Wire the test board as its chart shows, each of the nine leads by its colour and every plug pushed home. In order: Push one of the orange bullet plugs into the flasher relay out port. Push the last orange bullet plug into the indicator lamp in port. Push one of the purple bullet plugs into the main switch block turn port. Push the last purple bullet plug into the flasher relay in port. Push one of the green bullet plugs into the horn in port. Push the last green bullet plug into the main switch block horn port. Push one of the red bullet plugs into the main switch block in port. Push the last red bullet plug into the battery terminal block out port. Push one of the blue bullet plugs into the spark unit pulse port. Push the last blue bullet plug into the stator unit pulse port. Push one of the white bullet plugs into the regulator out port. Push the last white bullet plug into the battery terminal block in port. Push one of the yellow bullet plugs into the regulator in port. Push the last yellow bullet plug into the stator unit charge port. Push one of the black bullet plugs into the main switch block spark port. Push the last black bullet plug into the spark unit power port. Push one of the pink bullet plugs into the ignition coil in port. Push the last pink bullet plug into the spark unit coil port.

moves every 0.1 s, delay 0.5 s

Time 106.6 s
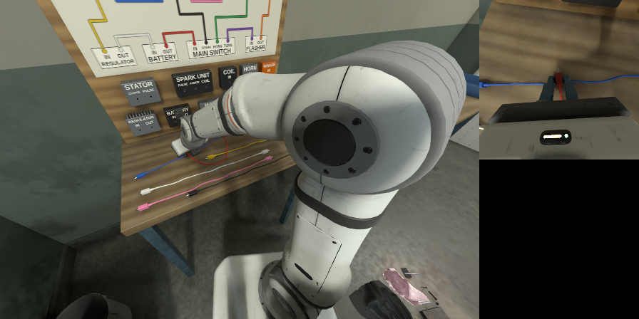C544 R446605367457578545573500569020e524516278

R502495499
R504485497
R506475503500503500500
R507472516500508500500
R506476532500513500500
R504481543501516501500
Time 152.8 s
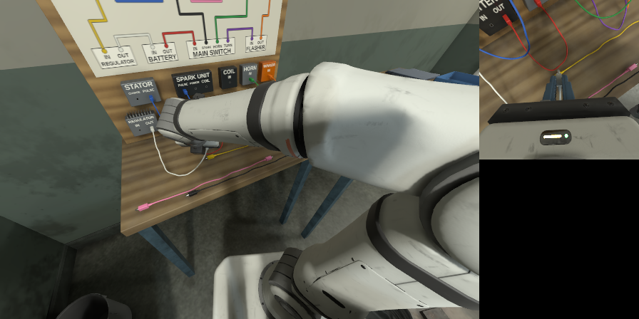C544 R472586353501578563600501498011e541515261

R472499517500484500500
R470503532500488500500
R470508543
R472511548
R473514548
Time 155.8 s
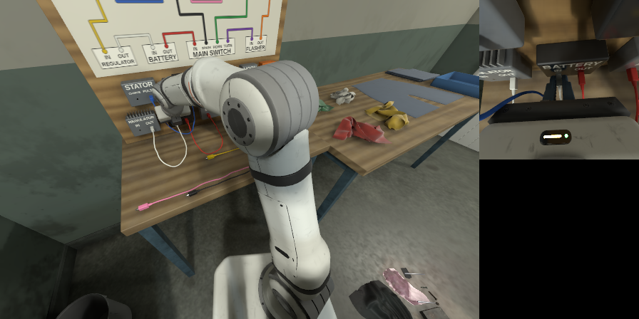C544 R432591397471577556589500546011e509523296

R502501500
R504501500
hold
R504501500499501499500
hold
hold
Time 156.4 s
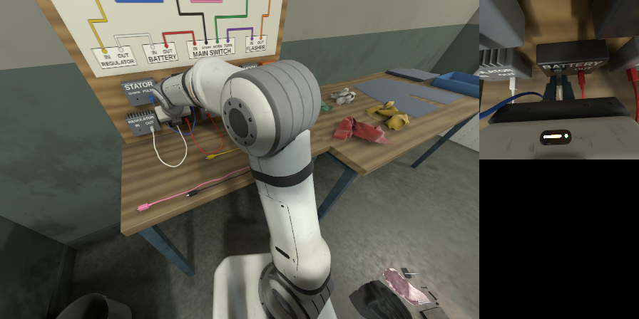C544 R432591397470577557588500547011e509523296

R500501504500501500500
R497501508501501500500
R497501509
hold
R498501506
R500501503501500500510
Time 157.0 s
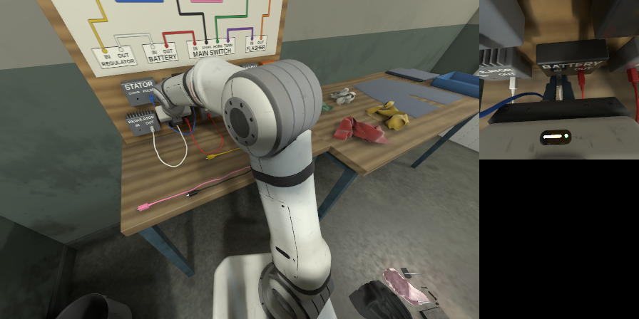C544 R433591397470577556588500547011e510523295

R500501503501500500509
hold
hold
R500498498
R504493492
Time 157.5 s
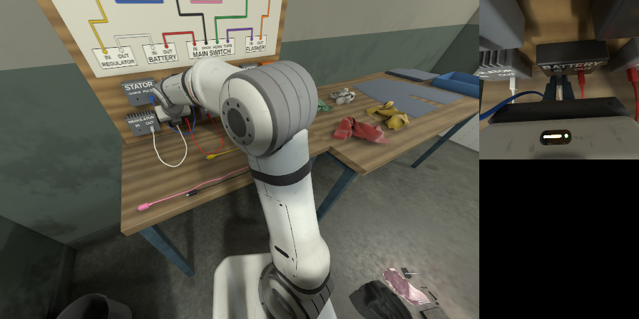C544 R432591397470577556589500547011e509523297

R508485484500499500500
R514474476500495500500
R518467470500491500500
R522463467499488500500
R523462466499485500500
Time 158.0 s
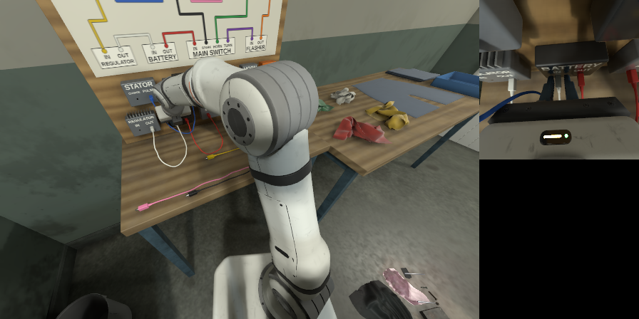C544 R432591397470577557589500547020e509523296

R522467469499483500500
R523473472500481499500
R522483478500480499500
R521491483499480499500
R519500487499481499500
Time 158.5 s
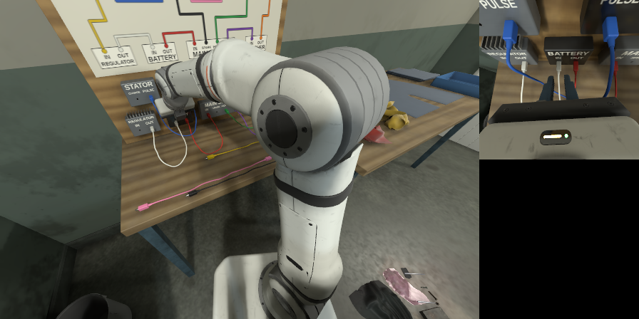C544 R440578385464577553583500556020e520518284

R518505490499481499500
R519508493500480500500
R518511495500480500500
R518515497500481499500
R517517498500481499500
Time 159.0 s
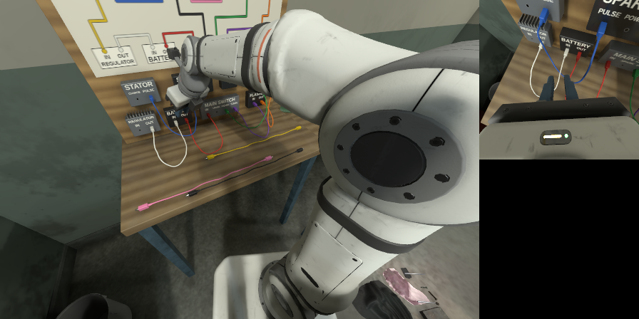C544 R451566372450577538560500580020e531515272

R517518499500480500500
R517519499500480500500
R518519499500481499500
R518519499499481499500
R518520500499480499500
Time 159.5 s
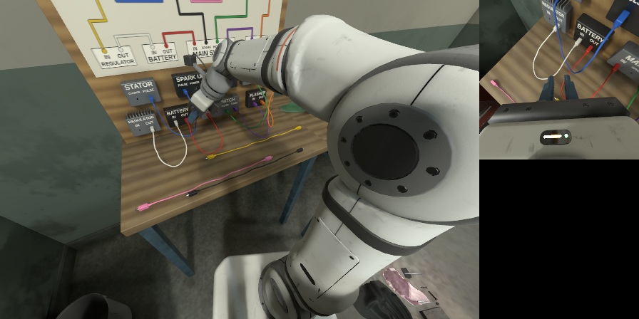C544 R461570368440578519530499596020e532515272

R519520500500480499500
R519519500500481499500
R518519498500481500500
R514523498500482500500
R509525496500483499500
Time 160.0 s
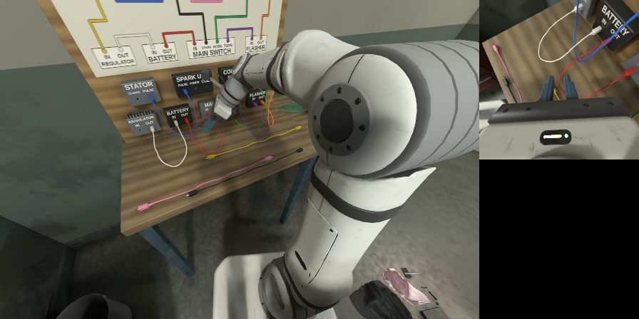C544 R470580368437578497495500600020e531516281

R500523494500488499500
R494518493
R494510494500498500500
hold
hold
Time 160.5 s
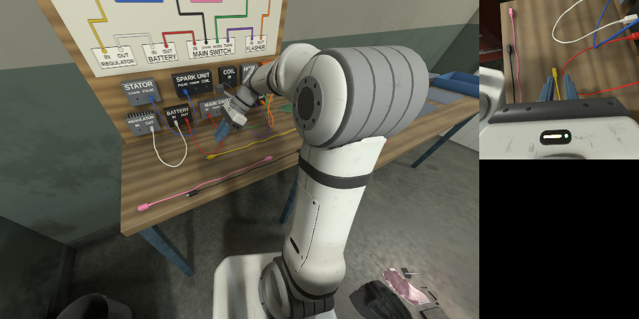C544 R479590367442578476462499592020e530519293

hold
R495507497
R489514494500498500500
R487518493
R489516494500498500500
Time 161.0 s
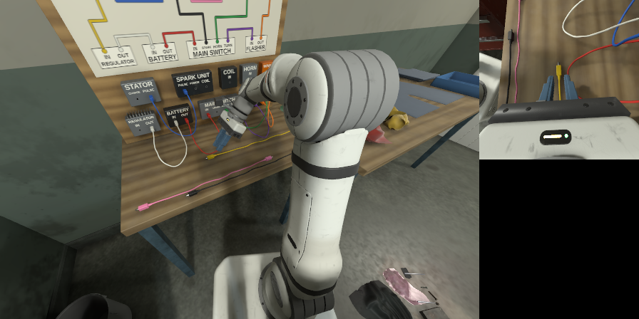C544 R478598365446578470451500587020e528520297

R492512495
R495509497
R498506499
R498505499500500499480
hold
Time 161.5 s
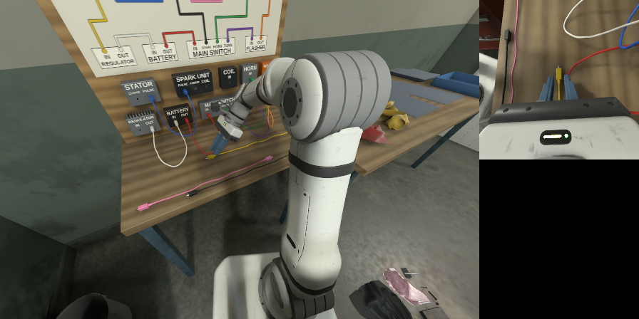C544 R474603363447578469449500586020e527521298

hold
R499505499
hold
hold
R499502501
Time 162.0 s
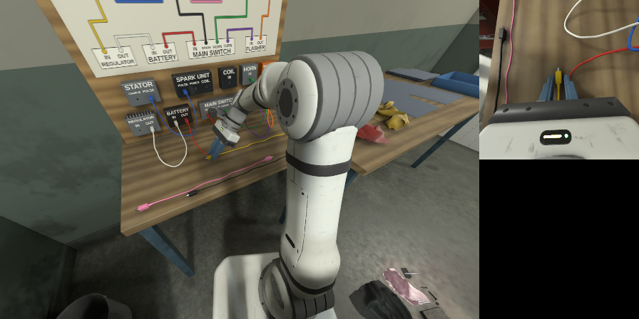C544 R472606362446579469449499586020e526521299

R502493502
R504483501500501500500
R500478492500504500500
R492482480500507500500
R481489466500510500500
R475494457500513501500
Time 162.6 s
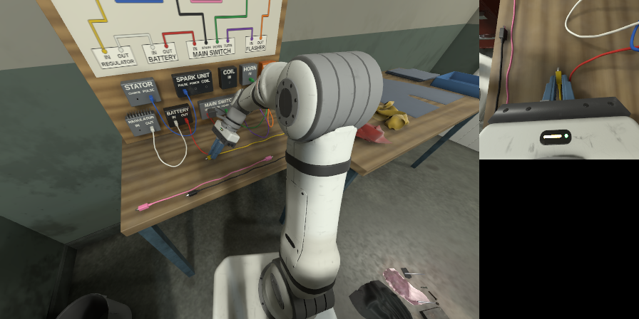C544 R473606362447579468449500586011e526521299

R471497452500514501500
R471498452500515500500
R471497452500515500500
R472497452500515500500
R472497452500514501500
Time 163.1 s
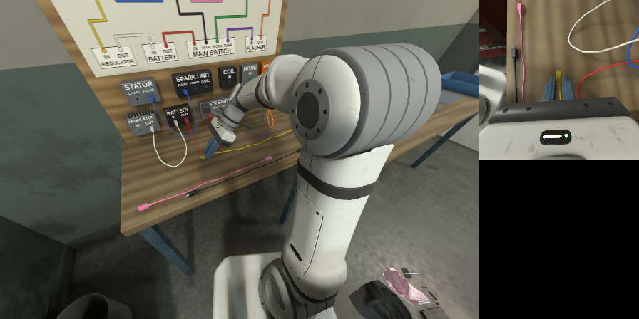C544 R468598352444579475459500591011e528517288

R471497454500514501500
R471496463499516500500
R471495477499517500500
R472493500500518501500
R474491520500519501500
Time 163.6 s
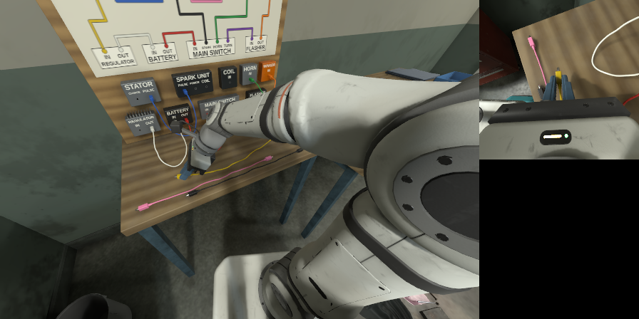C544 R453597327439579491485500599011e536515264

R475490533500520501500
R476490536500521501500
R477490537501521501500
R477490537501520501500
R478491537501520501500
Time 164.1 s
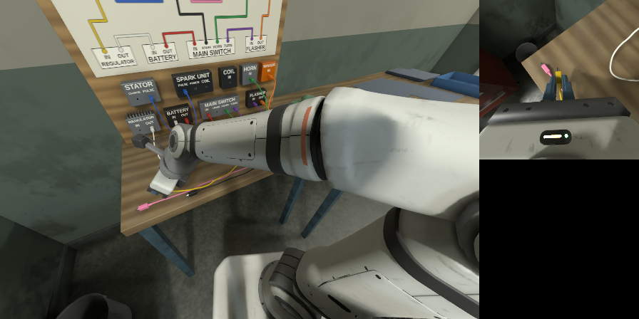C544 R439595317439579509515500599011e544515258

R478491536500521501500
R478492536500521501500
R478494536501520500500
R480498535501520500500
R481502533501519501500
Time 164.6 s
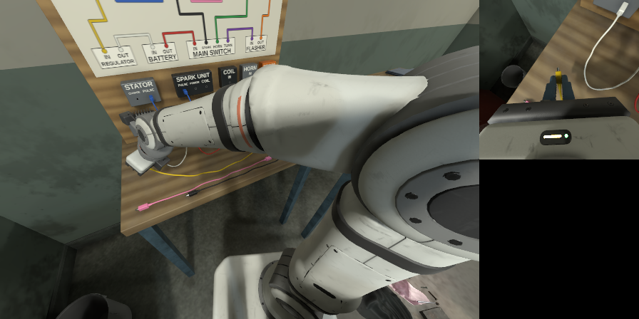C544 R427590335445578530548500588011e533515267

R483505531500517501500
R484506529500514501500
R484506530501511500500
R484506531501509500500
R486505528
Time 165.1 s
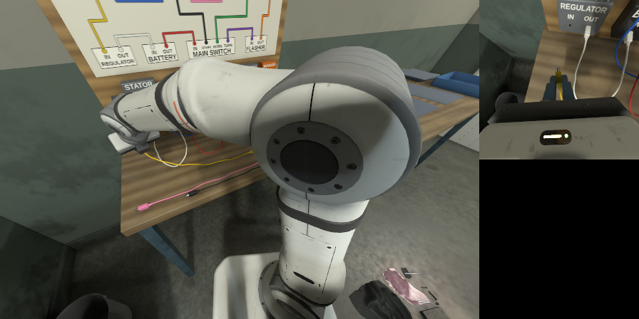C544 R416588353460578548576500565011e517517277

R489504522500502501500
R494501512
hold
R500499500
hold
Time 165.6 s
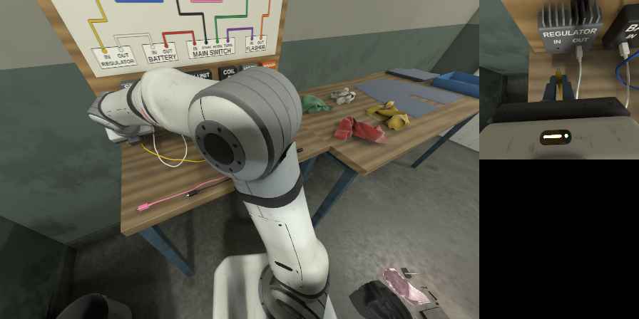C544 R407591369470578556588500547011e502523286

hold
R498499504
R497498508
R496499511
R496499510
R496500509501501500500
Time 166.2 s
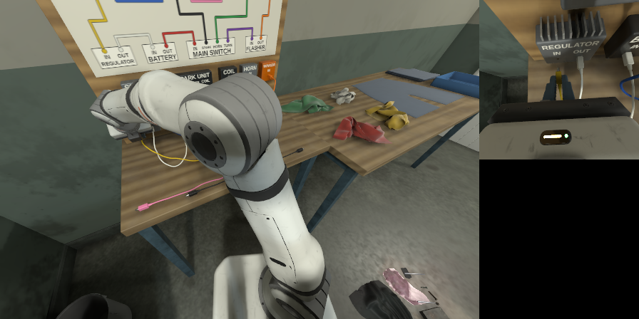C544 R405591373470577556589500547011e498525290

R496500508
R496500509501500500500
R495500510
R495500511502500501500
R495501511
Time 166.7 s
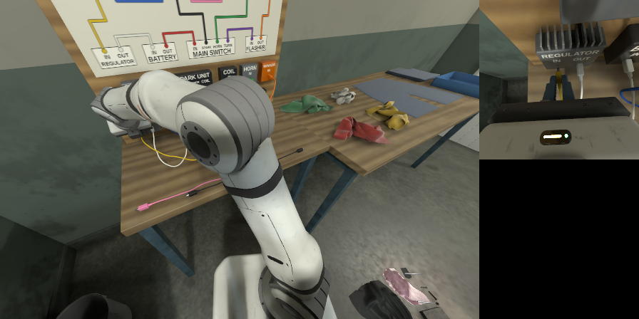C544 R403591377470577556588500547011e496527293

R498500505501500501500
R500500501
R500500500501500500500
hold
R500500501500500500500
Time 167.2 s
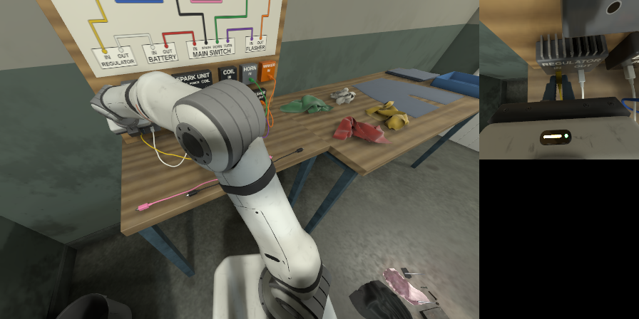C544 R402591380471577556589500546011e494528295

hold
R501500501
R502500500
R503501500
hold
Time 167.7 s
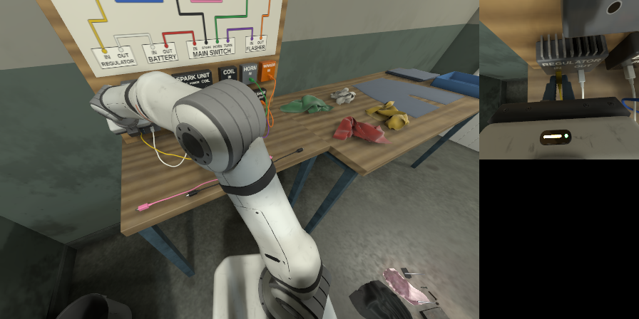C544 R402591380471577556589500546011e494528294

hold
R500501504501501500500
R497501508502501501500
R496501509
hold
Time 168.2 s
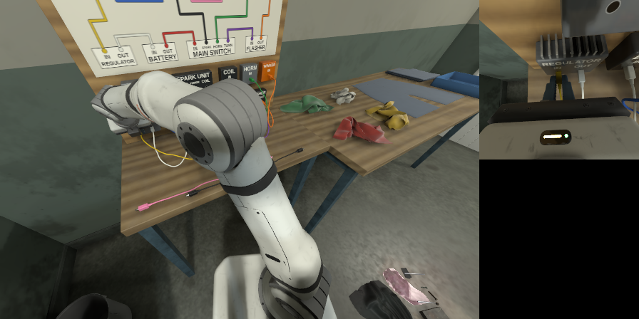C544 R402591380470577556588500547011e495528294

R498501506
R499501503501500500510
R500501503500500500509
hold
hold
